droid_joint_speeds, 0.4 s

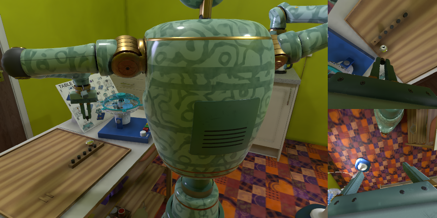R joints 49 118 -25 136 -96 110 -151, 234 -399 402, 0 0 -100, 57 82 1, 110. L joints 32 89 -47 117 106 -88 56, 332 442 168, 0 -1 -100, -3 100 -1, 14. Torso joints 397. Base. Camera -606 246 573, 91 -17 -38, -18 -98 0

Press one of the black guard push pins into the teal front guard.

[0.00, 0.00, 0.00, 0.00, 0.00, 0.00, 0.00, 0.00, 0.55, -0.52, 0.22, -0.47, 0.49, -1.10, 1.56, 1.00, 0.000, 0.000, 0.000, 0.000]
